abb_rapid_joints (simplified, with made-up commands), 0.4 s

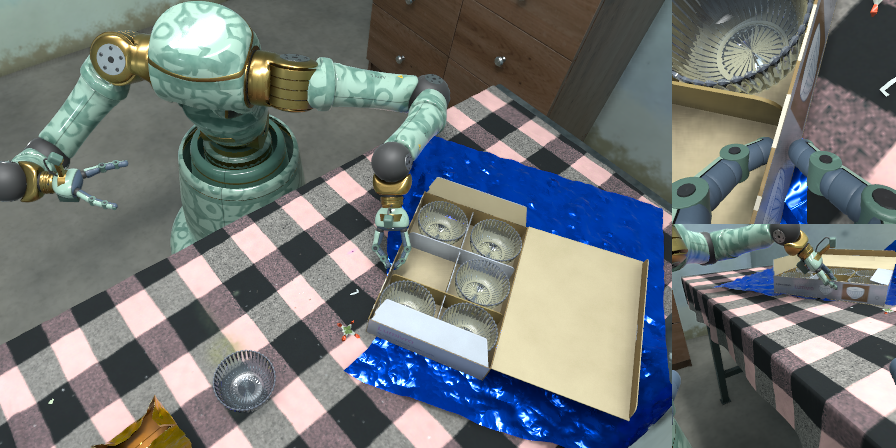R joints 51 37 -12 115 128 -79 40, 385 -70 118, -24 97 -7, 97 24 4, 83, tips 0 -50 96, 0 49 97. L joints -46 68 75 130 63 -64 107, 397 405 41, 67 17 -72, -1 -97 -24, 4, tips 0 7 97, 0 -8 97. Torso joints 43. Camera 906 357 796, -60 -6 -80, -17 98 5
T_ROB_R: MoveAbsJ [51.0,36.7,-12.0,114.7,127.9,-79.1,39.9], v10, fine, tool0;
T_ROB_R: g_MoveTo 83.2;
T_ROB_R: Set_thumb [0.0,-49.5,96.4];
T_ROB_R: Set_index [0.0,49.0,96.9];
T_ROB_L: MoveAbsJ [-46.1,68.0,74.8,130.1,62.6,-64.2,106.5], v10, fine, tool0;
T_ROB_L: g_MoveTo 4.0;
T_ROB_L: Set_thumb [0.0,7.3,96.6];
T_ROB_L: Set_index [0.0,-7.6,97.1];
Set_torso [42.6];

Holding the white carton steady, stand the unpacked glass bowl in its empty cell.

T_ROB_L: MoveAbsJ [-46.1,67.8,74.8,130.7,62.4,-64.5,106.9], v10, fine, tool0;
T_ROB_L: g_MoveTo 0.2;
T_ROB_L: Set_thumb [0.0,-1.9,92.3];
T_ROB_L: Set_index [0.0,5.2,90.8];
